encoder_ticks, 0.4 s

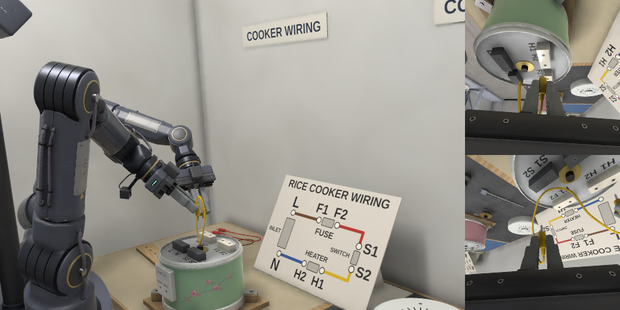R joints -39 12 13 123 -65 70 109, 386 -99 285, 63 -32 -71, 45 90 0, 10. L joints 14 30 36 99 0 50 -73, 454 21 234, 1 -62 -79, 100 0 1, 10. Torso joints 507. Base. Camera 17 -1198 606, 40 90 -17, 91 -41 -7
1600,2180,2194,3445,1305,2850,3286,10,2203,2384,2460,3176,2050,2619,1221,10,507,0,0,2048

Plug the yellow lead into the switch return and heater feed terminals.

1602,2267,2170,3508,1233,2808,3457,0,2213,2398,2454,3191,2045,2596,1206,0,507,0,0,2048
